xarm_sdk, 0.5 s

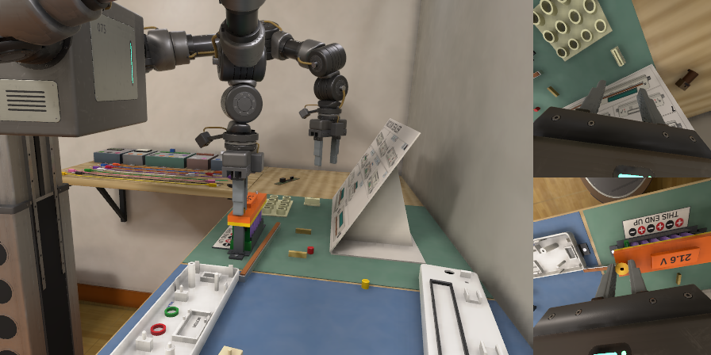R 417 -101 104, 0 0 -100, 10 99 0, 22. L 629 260 142, 0 0 -100, 76 66 0, 55. Camera 498 -830 337, -4 97 -23, 100 5 3
right.set_servo_cartesian([417.2, -101.3, 103.9, 179.9, 0.2, 174.2])
right.set_gripper_position(168)
left.set_servo_cartesian([629.1, 260.2, 141.6, 179.9, -0.2, 130.9])
left.set_gripper_position(427)

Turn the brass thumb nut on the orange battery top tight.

right.set_servo_cartesian([416.3, -101.5, 103.6, 179.9, 0.2, 108.2])
right.set_gripper_position(92)
left.set_servo_cartesian([628.7, 260.1, 141.9, 179.9, -0.2, 130.9])
